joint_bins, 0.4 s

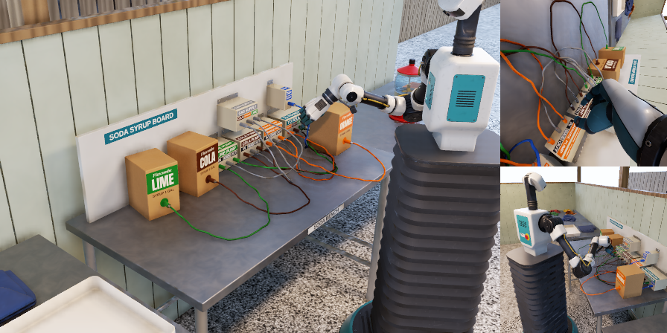R joints -4 42 123 34 -66 -50, 460 -375 198, 46 -48 -75, 56 81 -17, 15, tips 15 26 125, 15 68 126, 6 43 74, -10 40 66, -22 39 59. Torso joints 432. Base. Camera 506 1775 1053, 8 -89 -44, -100 -9 1

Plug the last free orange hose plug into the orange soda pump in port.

92 170 176 117 134 187 38 128 128 128 128 128 128 128 128 128 128 128 128 128 128 128 128 128 128 128
